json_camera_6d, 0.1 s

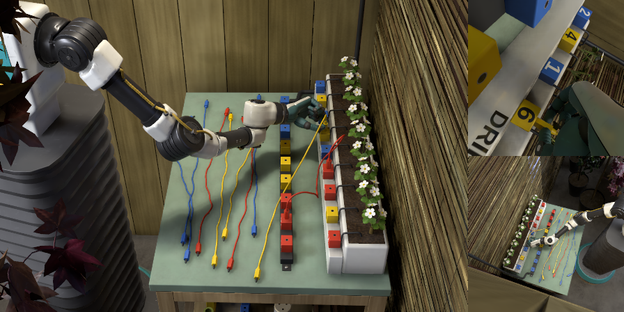R 277 -89 1824, 90 41 -16, 39 -56 73, 1, tips 17 35 107, 18 57 108, 7 45 63, -10 43 56, -22 42 51. Base. Camera 1242, -4 -76 -65
{"arm": {"position": [0.277, -0.089, 1.824], "rotation": [-0.214, 0.720, 0.661, 0.390, -0.557, 0.733], "gripper": 0.001, "thumb": [0.017, 0.035, 0.107], "index": [0.018, 0.057, 0.108], "middle": [0.007, 0.045, 0.063], "ring": [-0.010, 0.043, 0.056], "little": [-0.022, 0.042, 0.051]}, "base": [0.000, 0.000, 0.000]}

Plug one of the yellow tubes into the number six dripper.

{"arm": {"position": [0.276, -0.084, 1.826], "rotation": [-0.222, 0.722, 0.656, 0.392, -0.549, 0.738], "gripper": 0.000, "thumb": [0.018, 0.042, 0.104], "index": [0.019, 0.051, 0.105], "middle": [0.007, 0.045, 0.063], "ring": [-0.010, 0.043, 0.056], "little": [-0.021, 0.042, 0.051]}, "base": [0.000, 0.000, 0.000]}
